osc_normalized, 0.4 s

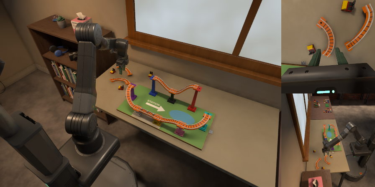R 623 167 909, -3 10 -99, 99 17 -1, 42. Base. Camera -219 -522 1706, 61 38 -70, 51 -86 -2

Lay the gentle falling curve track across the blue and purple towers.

[0.061, 0.131, -0.266, -0.050, 0.001, 0.093, 0.23, 0.000, 0.000, 0.000]
